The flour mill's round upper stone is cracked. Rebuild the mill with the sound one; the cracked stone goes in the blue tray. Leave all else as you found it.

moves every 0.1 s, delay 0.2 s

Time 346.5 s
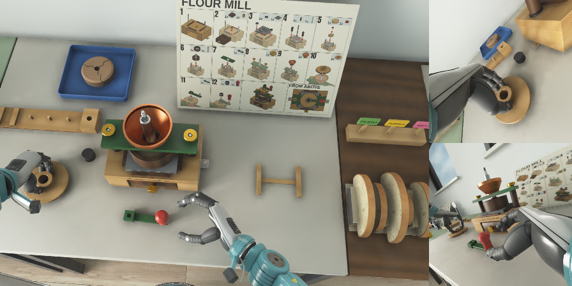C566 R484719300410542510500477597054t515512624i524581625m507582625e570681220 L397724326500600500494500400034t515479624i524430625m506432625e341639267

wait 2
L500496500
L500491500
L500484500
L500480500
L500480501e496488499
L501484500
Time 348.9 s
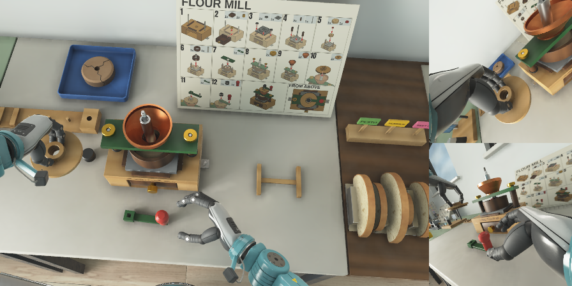C566 R484719300410542510500477597054t515512624i524581625m507582625e570681220 L419684331500600501485501401034t515479624i524430625m506432625e347627282

L533455507500504500500
L533455507501504500500
L534456508501504499500e528476522
L539463509501505499500
L544473510501505500500
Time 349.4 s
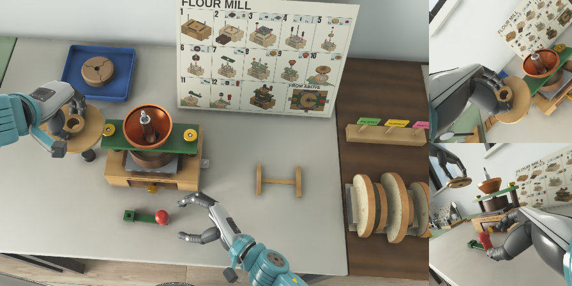C566 R484719300410542510500477597054t515512624i524581625m507582625e570681220 L436661335500600502478502402034t515479624i524430625m506432625e360617295

L549490510500505500500
L550507510500504500500
L542520508501503499500
L529526506501502499500e524511509
L514525504
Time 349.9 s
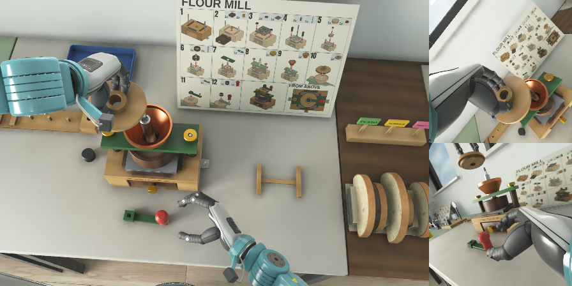C566 R484719300410542510500477597054t515512624i524581625m507582625e570681220 L460654340500600502470502405034t515479624i524430625m506432625e381615306

L504521501
L500512500
hold
hold
Lt503478495i498513497m500509497
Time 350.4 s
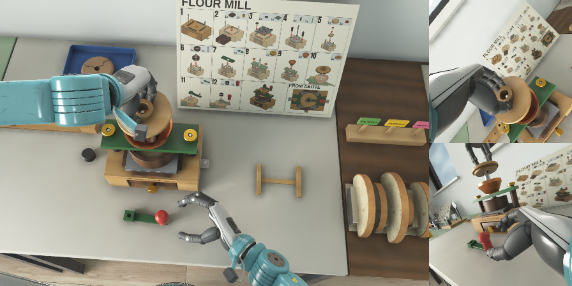C566 R484719300410542510500477597054t515512624i524581625m507582625e570681220 L466664342501600503469503405034t515479624i524430625m506432625e384619307

hold
hold
hold
L500503499500501500500
L500507498499501501500
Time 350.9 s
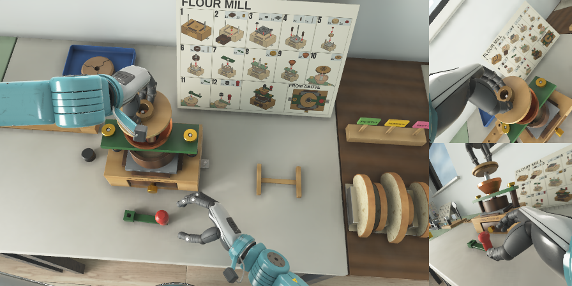C566 R484719300410542510500477597054t515512624i524581625m507582625e570681220 L466664342501600503469503405034t516479624i524429625m506432625e384619307

L500509498
L500509499
hold
hold
hold
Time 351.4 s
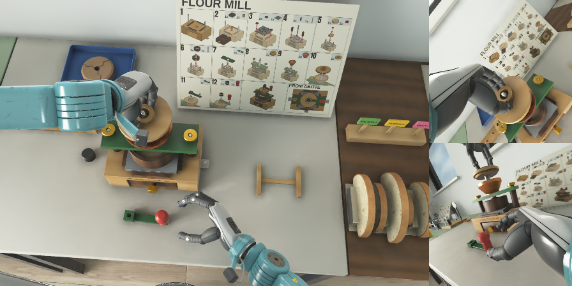C566 R484719300410542510500477597054t515512624i524581625m507582625e570681220 L466668341500600502468502405034t516479624i524429625m506432625e384621307

L500505500
L500510500
L500513500
L500513501
L500513500
L500510500
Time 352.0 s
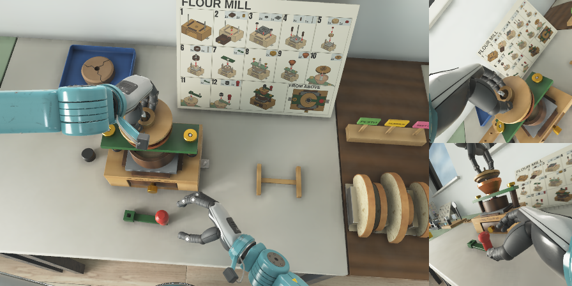C566 R484719300410542510500477597054t515512624i524581625m507582625e570681220 L465672341500600502468502405034t516479624i524429625m506432625e384624307

L500505500
hold
hold
Lt500489498i499507499m500505499
Lt500501500i500501500m500501500
Li500499500m500499500
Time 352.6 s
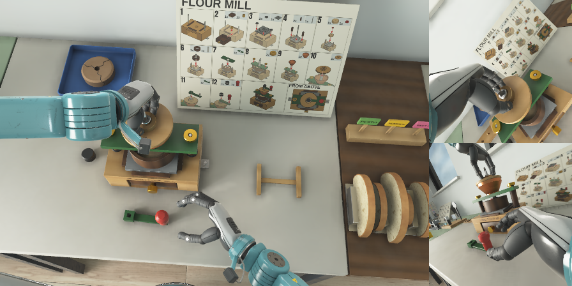C566 R484719300410542510500477597054t515512624i524581625m507582625e570681220 L465675341500600502468502405034t516479624i524429625m506432625e384626307

Lt500501500i500498500m500498500
Lt500501500i500498500m500498500
Lt500502500i500497500m500497500
Lt500508500i500492500m500490500
Lt500513500i500489500m500487500
Lt500513500
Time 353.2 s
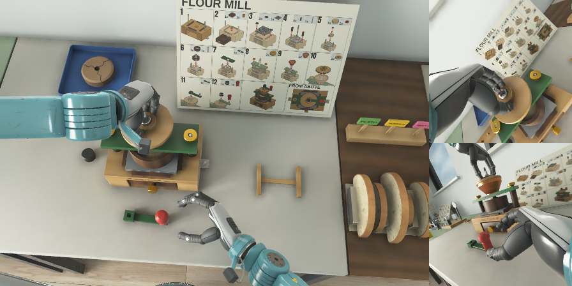C566 R484719300410542510500477597054t515512624i524581625m507582625e570681220 L465675341500600502468502405043t516484624i524424626m506427626e384626307

Lt499507500
Lt500499500
Lt500496500
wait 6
L500497500
L500490500
L495483500t500495500i500504500m500505500
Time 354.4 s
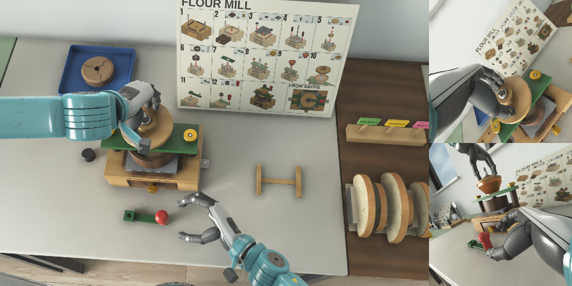C566 R484719300410542510500477597054t515512624i524581625m507582625e570681220 L465675341500600502468502405060t516491625i524416626m506416626e384626307

L485478500500499500500e485485496
L471481500500498500500i500504500m500505500e473486491
L458490498500498500500t499496500i500505500m500504500e463493485
L453497491499497500500t499496500e457499480
L455500479499496500500t500499500i500501500e458499477
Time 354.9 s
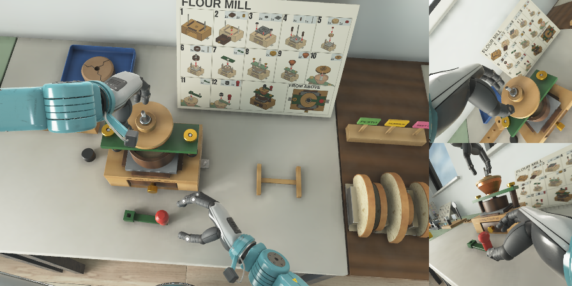C566 R484719300410542510500477597054t515512624i524581625m507582625e570681220 L457667341500600502470502405051t516487625i524420626m506421626e374620303

L464501467499496500500t501492499i499504499m500505499
L474504458499496501500t500498500i500502500m500501500
R500500500 L485513457499497501500t500499500i500501500
L495526461499497501500m500498500
L504538469499496500500
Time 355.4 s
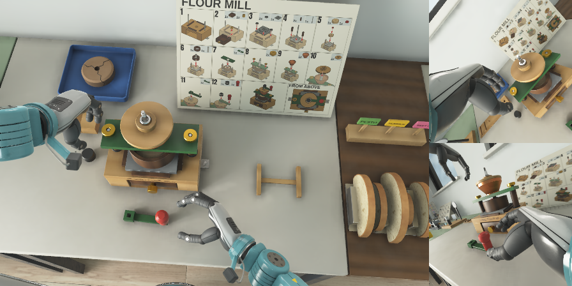C566 R484719300410542510500477597054t515512624i524581625m507582625e570681220 L438668326500600502476502403041t515481624i524425625m506426625e358622293

L511545478499496500500e517528509
L514548484500497500500e521529510
L515548486500497500500
L515548485500497500500
L515548485499497500500
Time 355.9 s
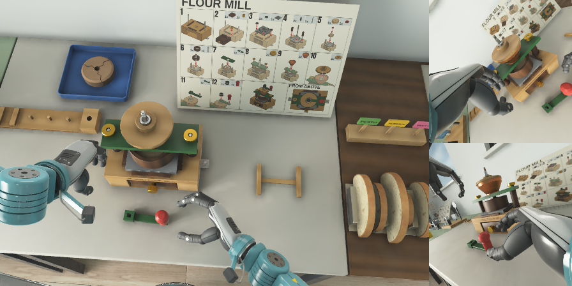C566 R484719300410542510500477597054t515512624i524581625m507582625e570681220 L442689312500600501482501402043t515482624i524424626m506424625e366636296

L514546486500497500500e522531500
L512541488500497500500
L510533490500498500500
L507524493
L504514496500499500500
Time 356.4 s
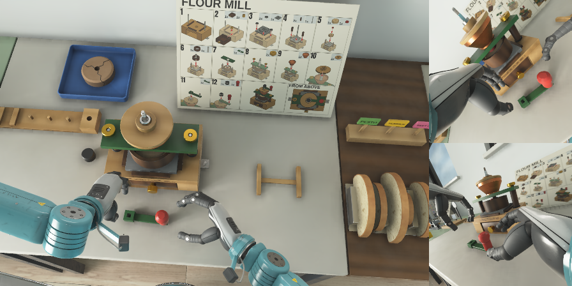C566 R484719300410542510500477597054t515512624i524581625m507582625e570681220 L449712305500600500488500401043t515482624i524424626m506424625e376652296

hold
hold
hold
hold
hold
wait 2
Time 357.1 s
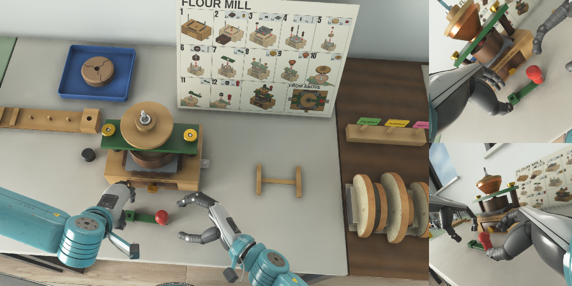C566 R484719300410542510500477597054t515512624i524581625m507582625e570681220 L451717304500600500489500401043t515482624i524424626m506424625e378655295

R494503501 L501506500
R487506502 L501512500500501500500
R480509503 L501517499
R477511504500501499500t500504500i500497500m500498500 L500520499t500497500i500503500m500503500e502506497
R480509503t500506500i500495500m500495500 L500518499t500495500i500506500m500505500e503505498
R486507502 L500513500t500495500
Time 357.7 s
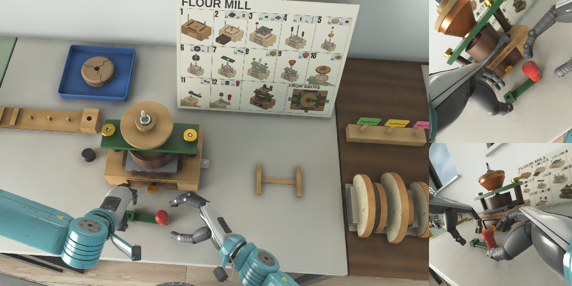C566 R477722301410542510500477597053t515513624i524581625m507581625e564685222 L451724304500600500488500401043t515482624i524424626m506424625e379657294

R493504501t500504500i500495500m500496500 L500507500t500495500i500506500m500505500
Rt500504500i500495500m500496500 Lt500496500i500506500m500505500
Ri500495500m500496500 Lt500496500i500506500m500505500
Rt500504500i500496500m500496500 Lt500495500i500506500m500505500
Rt500504500i500496500m500496500 Lt500495500i500501500m500505500
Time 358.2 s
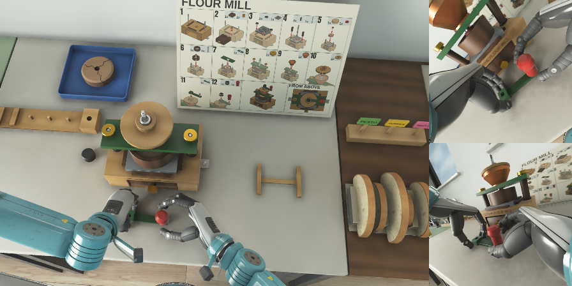C566 R473724301410543511501477597039t515520624i524573625m507574625e561687222 L451727304500600500488500401027t515475625i524434626m506432625e379659294

Rt500504500i500496500m500496500 Lt500495500m500505500
Rt500504500i500496500m500496500 Lt499500500m500505500
Rt500504500i500496500m500496500 Lt500495499i500505499m500502499
Rt500504500i500501500m500496500 Lt501488496i499508498m500504497
Rt500504500m500496500 Lt502481494i499510497m500507496
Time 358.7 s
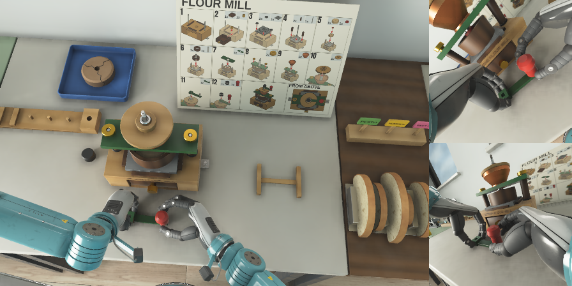C566 R473724301410543511501477597028t515525624i524567625m507568625e561687222 L451727304500600500488500401022t515473625i524436626m506437626e379659294

Rt500499500m500496500 Lt502481494
Rm500496500 Li498510497m499508497
Rm500496500
Rm500496500
Rm500495500
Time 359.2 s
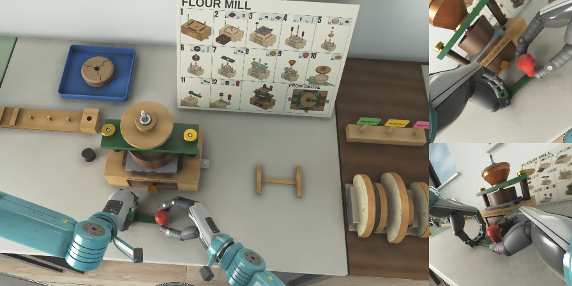C566 R473724301410543511501477597026t515525624i524569625m507563625e561687222 L451727304500600500488500401019t515471624i524437625m506437625e379659294

Rt500505499i499498499m500499499
Rt501512497i499495499m499497498
hold
Rt500507499
Rt500508498i500496499m500495498
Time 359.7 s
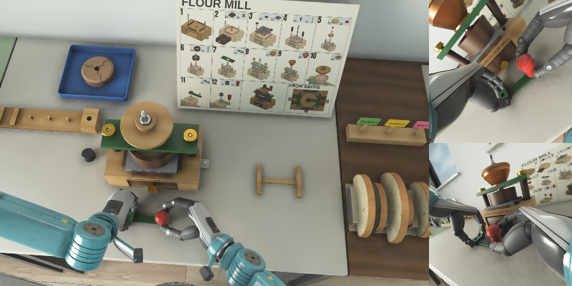C566 R473724301410543511501477597021t515528624i524567625m506561625e561687222 L451727304500600500488500401019t515471624i523437625m506437625e379659294

Rt500510498i499495499m500494498
hold
Rt501512497i499494499m500494498
Rm500493498
Rt501513497i500494499
Rm500493497
R499500500t501514497
Rt500514496i499494498m499492497
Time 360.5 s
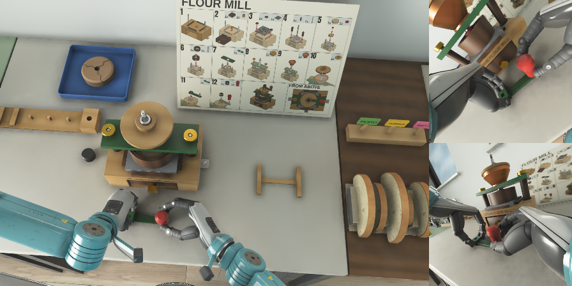C566 R473724301410543511501477597019t515529624i523566625m506560625e561687222 L451727304500600500488500401019t515471624i523437625m506437625e379659294

Rt500515496
Ri499493498 L501500500
hold
hold
Rt501516495m500492496
Rt501517495
hold
Ri500492498
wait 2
R500496500 L500496500
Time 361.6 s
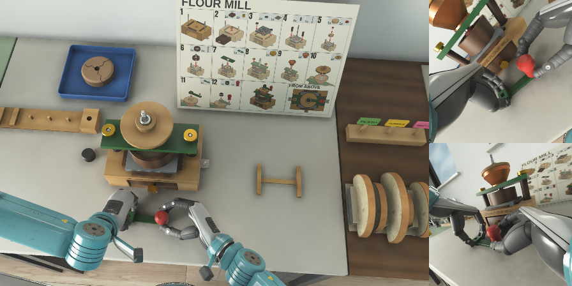C566 R473724301410543511501477597019t515529624i524566625m506560625e561687222 L451727304500600500488500401019t515471624i523437625m506437625e379659294

R500491500 L500490500
R500484500 L500484500
R499480500 L500480500
R499480501 L500481500
R500484500 L500485500
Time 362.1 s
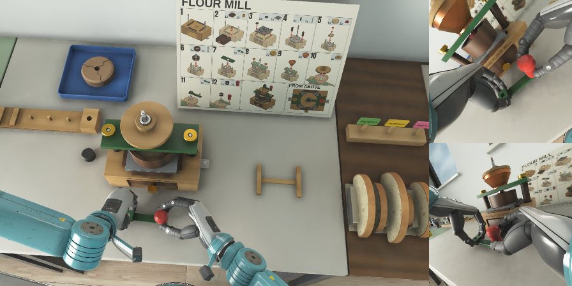C566 R473720301410543511501477597019t515529624i524566625m506560625e564685224 L451723304500600500488500401019t515471624i523437625m506437625e378657295

R500491500 L501491500e501494504
hold
hold
hold
R500494502 L501494502
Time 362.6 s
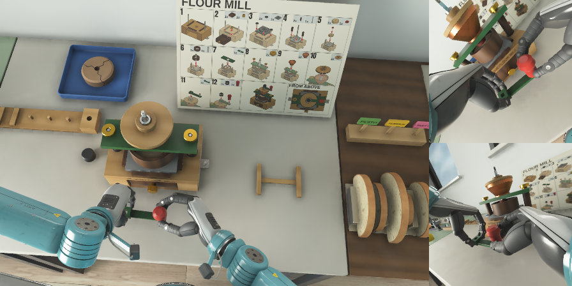C566 R473714301410543511501477597019t515529624i524566625m506560625e567684225 L451717304500600500488500401019t515471624i523437625m506437625e378654296

R501485504 L502485504
R503474508 L503474508
R504465510501499500500 L505465510
R505457513 L506456513500499500500e504476513
R506452515500499501500 L506451514e505472514
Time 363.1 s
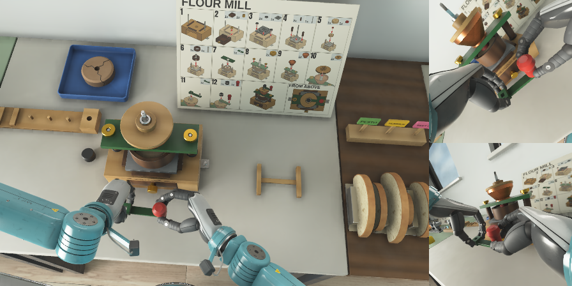C566 R474707304410543511500477597019t515529624i524566625m506560625e573680231 L452710306500600500488500401019t515471624i523437625m506437625e378650298

R506450515500499501500 L506449515499499500500e506471512
R506449515 L506449515e506473510
R506449515500499500500 L506449515500499500500e507471510
R506449515 L506450515e508469509
R506449515500499500500 L507449515500499501500e508467509
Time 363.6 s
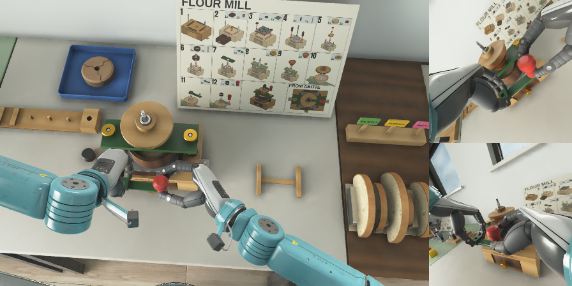C566 R477681311410542509499477597019t515529624i524565625m506560625e583666247 L455684314500600500489500401019t515471624i523437625m506437625e380636304

R507450516501499501500t500517495m500493498 L507450515e508459507
R509453520501498501500 L508453520500499500500e509461504
R511458527 L511458527500498500500e511469503
R514472537 L515472536
R517487543500499500500 L518487543
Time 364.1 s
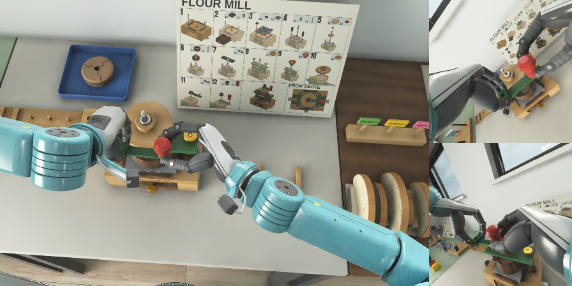C566 R481656321409542507497477597019t515529624i524565625m507560625e589647260 L459659323499600500491500400019t515471624i523438625m506437625e385617307

R517502540 L517503539500499500500
R513512530 L513513529
R506517515 L506518515
R501515505 L502516505
R500510500 L500510500
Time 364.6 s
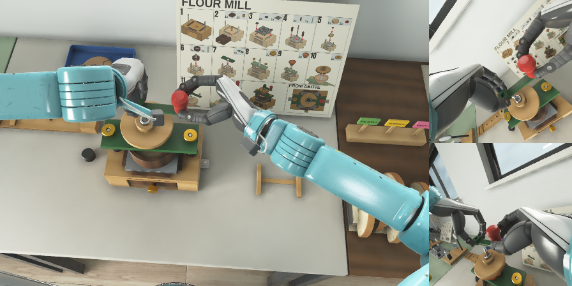C566 R488654339409542506496477597019t515529624i524565625m507560625e588639267 L466657341499600499493499400019t515471624i523438625m506437625e392618309

R500504500 L500504500
hold
hold
hold
hold
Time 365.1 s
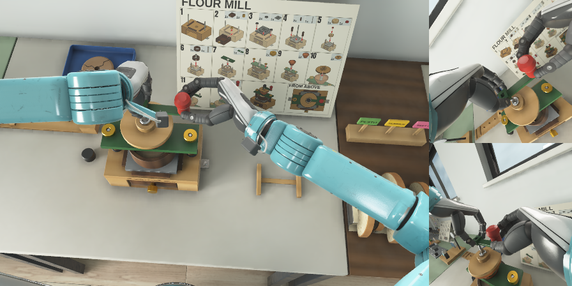C566 R488657339410542506496477597019t515529624i524565625m507560625e588640267 L466661341499600500493500400019t515471624i523438625m506437625e391620309

hold
R500504499500499501500 L500504499499499500500
R500508499499499501500 L500507498498499501500
R500509500499499501500 L501509498
R500508500 L501508499
L500505500
hold
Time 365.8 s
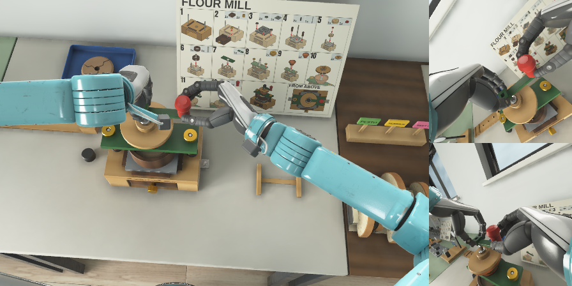C566 R488661339409541505495478597019t515529624i524565625m507560625e588641267 L466664341498600498494498400019t515471624i523438625m506437625e392622309

hold
R500500500
hold
R500502500 L500502500
R500505500 L500505500
R500507500 L500508500
R500508500 L500508500
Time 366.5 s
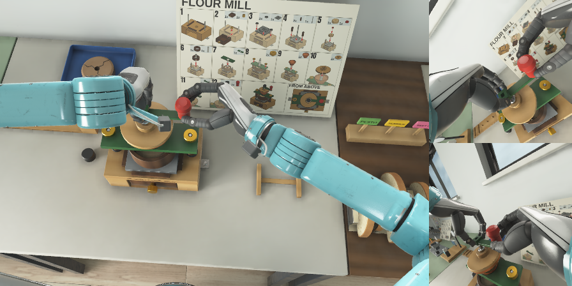C566 R488662339409541505495478597019t515529624i524565625m507560625e587642267 L466665341498600499494498400019t515471624i523438625m506437625e392623309

R500506500 L500506500e500500500
L500503500e499499500
Le499498500
hold
hold
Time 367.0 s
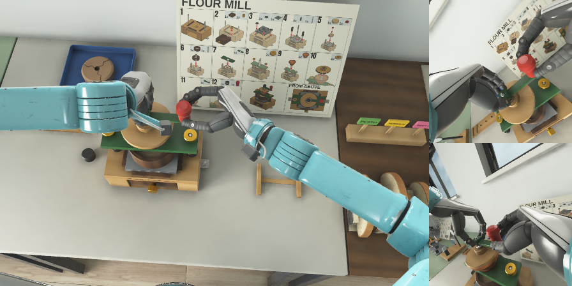C566 R488665339409541505495478597019t515529624i524566625m507560625e587644266 L466668341498600498494498400019t515471624i523438625m506437625e392623309

R500503500 L500503500
R500505500 L500505500
R500506500 L500507500
R500506500 L500506500
hold
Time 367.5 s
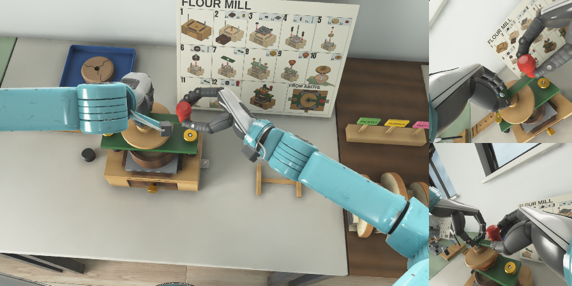C566 R488666339409541505495478597019t515529624i524565625m507560625e587645266 L466669341498600498494498400019t515471624i523438625m506437625e392624309

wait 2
Rt500508498i499496499m500496499 Lt501490498i500505499m500503499
Rt499500500i500499500m500499500 Lt499500500i500501500m500501500
Rt500499500i500501500m500501500 Lt500501500i500499500m500499500
Rt500499500i500502500m500502500 Lt500501500i500498500m500498500
R499501500 Lt500501500i500497500m500497500
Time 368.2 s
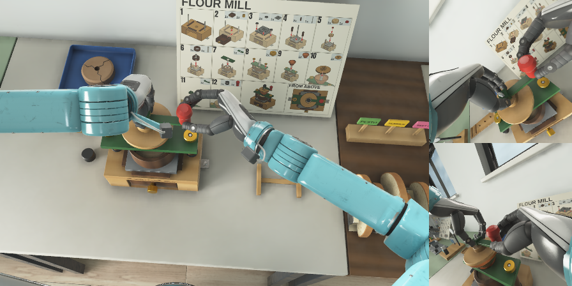C566 R488667339409541505495478597021t515527625i524566625m507561626e587645266 L466670341498600499494498400021t514473625i524437626m506437625e392624309

Lt500502500i500497500m500497500
Lt501508500i500491500m500492500
Lt501509500i500490500m500490501
hold
Rm500499500 Li500496500
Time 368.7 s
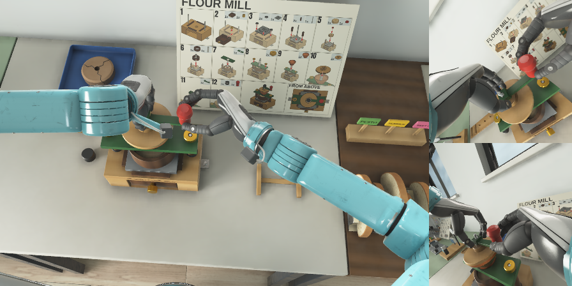C566 R488668339409541505495478597024t515527624i524568625m507563626e586646266 L466670341498600498494498400036t515479625i524428626m506428625e392624309

Rt500501499m500499499
Li500499500
hold
Rt500501500
Rt500500501
Rt500506499i500497500m499497499
Rt501509498i499496499m499496498
Rt500506498i500498499m500497499
Rt500505499i500498499 L500496500
Ri500498500m500497500 L500489500
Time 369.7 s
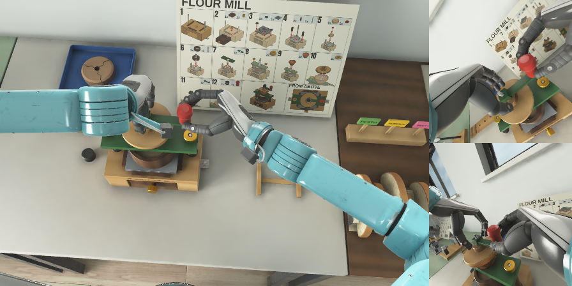C566 R488668339409541505495478597021t515528624i523567625m506562625e586646266 L466670341498600498494498400044t515483625i524424626m506424626e392624309

Rt500506499i500497500m500496499 L493482500t500502500i500498500m501497500
L480478501
Rt500505499m500497499 L465484502
Rt500504499i500499499m500498499 L453495503
Rt500503500i500499500 L451511503500500499500e453505482
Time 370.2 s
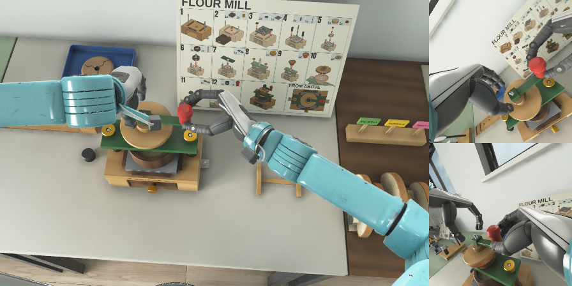C566 R488668339409541505495478597021t515528624i524566625m507561625e586646266 L458662341498600499494498400048t515484625i524422626m507421626e384621307

L456528503e457512480
Rt500502500i500499500m500499500 L464541502e466519481
L473548502e476523484
Rt500502499 L478551501e481523485
Rt500501500i499500500 L479552501501500500500e485523485
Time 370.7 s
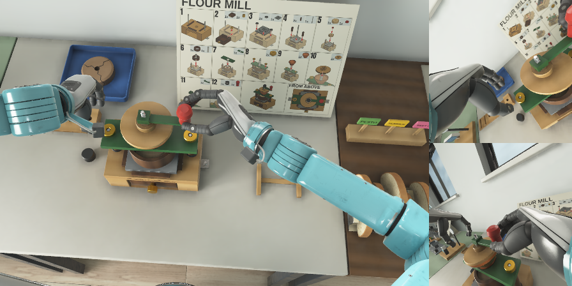C566 R488668339409541505495478597022t515527625i524567625m507562625e586646266 L437677342499600499494499400048t515485625i524422626m507421626e365628298

L478552501e487522485
L478553501e489521486
L480551501e491519487
Ri501500500 L482547501e494518488
L484538501e496514491
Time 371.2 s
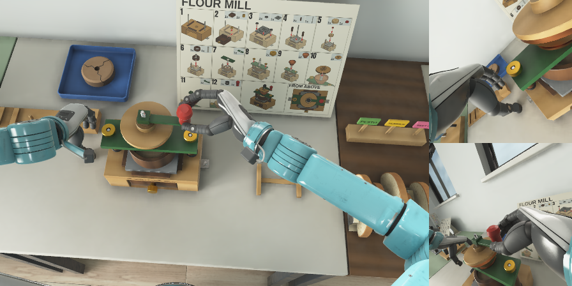C566 R488668339409541505495478597022t515527625i523567625m507562625e586646266 L426705342499600499493499400048t515485625i524422626m507421626e359639290

Rm500499500 L489527500
L494515500
L497506500
hold
hold
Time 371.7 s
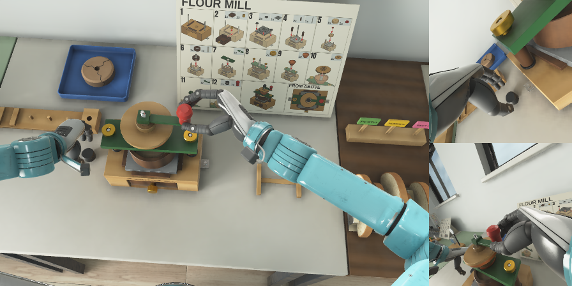C566 R488668339409541505495478597023t515527625i524567625m507562626e586646266 L421717343499600499494499400048t515485625i524422626m507421626e358644287

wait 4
L501505502501500499500
L501511503
L500518502
L500520502t500496500i500503500m500504500
L500518501t500494500i500505500m500506500
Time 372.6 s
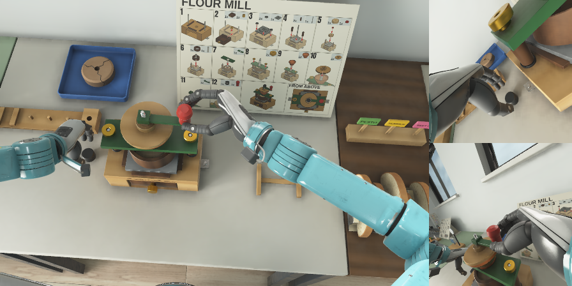C566 R488668339409541505495478597023t515527625i524567625m507562626e586646266 L421720343500600500494500400048t515485625i524422626m507421626e359646287

L500514500i500505500
L500508500t500495500i500506500m500506500
Lt500495500i500506500m500506500
Li500506500m500506500
Lt500495500i500506500m500506500
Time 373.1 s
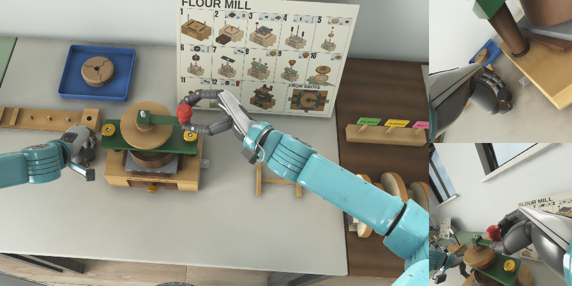C566 R488668339409541505495478597023t515527625i524567625m507562626e586646266 L422727344500600500494500400035t515478625i524429626m507429626e360650287

Lt500495500i500506500m500506500
Lt500499499i500501499m500502499
Lt500493498i500503499m499503498
Lt501487496i499505498m499505497
Lt501483496i499507498m499507497
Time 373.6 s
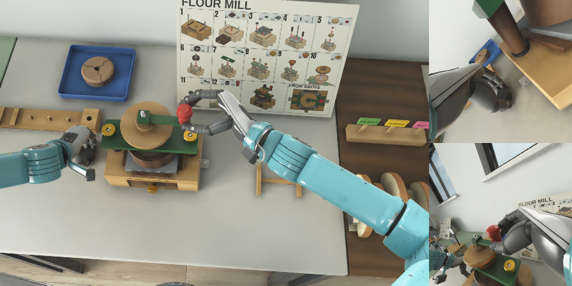C566 R488668339409541505495478597023t515527625i524567625m507562626e586646266 L422727344500600500494500400027t515477625i524434625m507434626e360650287

Lt501485496
Lt501486497
L500497500
L500493500
L500487500
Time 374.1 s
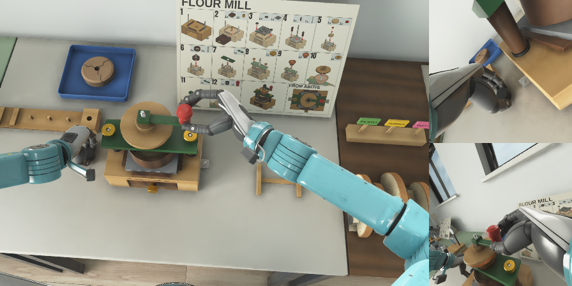C566 R488668339409541505495478597023t515527625i524567625m507562626e586646266 L422727344500600500494500400025t516474624i524434625m506435625e360649287

L500482500e496489502
L500481500e496488502
L500483500
L500488499
hold
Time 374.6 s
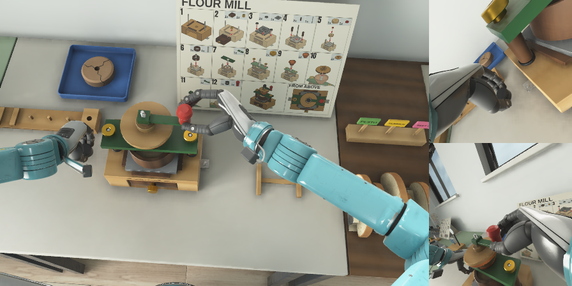C566 R488668339409541505495478597023t515527625i524567625m507562626e586646266 L421720344500600500494500400025t516474624i524434625m506435625e358645287

L500499500
hold
hold
L502494500500497500500
L505486500500494499500
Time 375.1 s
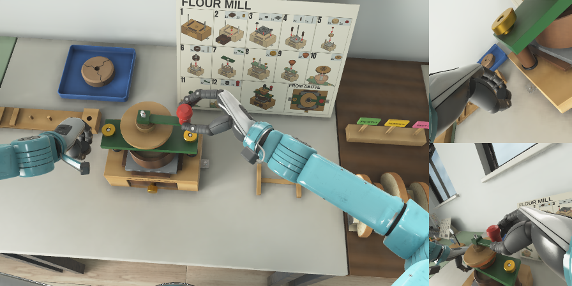C566 R488668339409541505495478597023t515527625i524567625m507562626e586646266 L421717344500600500494500400025t516474624i524434625m506435625e358644287

L509475499500490499500
L511466499500487500500t500486496i499507498
L515457499500483500500e514488517
L517451499500480499500e520487520
L518448499500479499500e525485522
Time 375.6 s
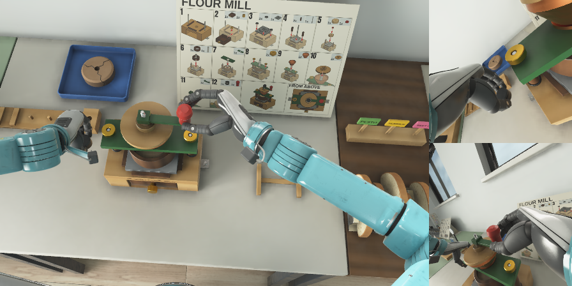C566 R488668339409541505495478597023t515527625i524567625m507562626e586646266 L426703343501600501514501401024t515474624i524434625m506435625e361641292

L519447498499479500500e528485522
L519447498499479500500e532480523
L519447499499479500500e535468523
L519447499500479500500e533457520
L520447499500478500500e535449516
